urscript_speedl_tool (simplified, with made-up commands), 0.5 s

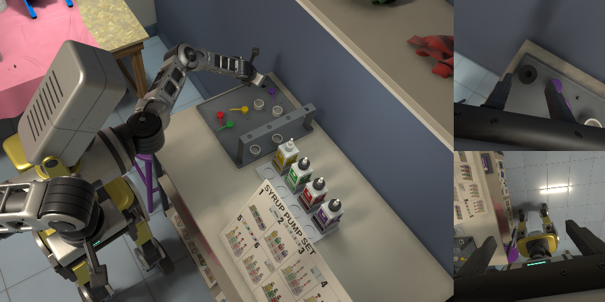R -191 716 233, 0 100 0, -79 0 -62, 110. L 181 1236 1133, 43 76 49, 76 -1 -65, 52. Base. Camera 1302, 3 84 54, 100 -4 0

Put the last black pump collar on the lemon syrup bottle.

right: speedl(in_tool([0.000, 0.000, 0.000, 0.00, 0.00, 0.00]), a=5)
right: rq_move(0)
left: speedl(in_tool([0.005, -0.003, 0.063, 0.01, 0.01, 0.01]), a=5)
left: rq_move(135)
set_base([0.000, 0.000, 0.000])
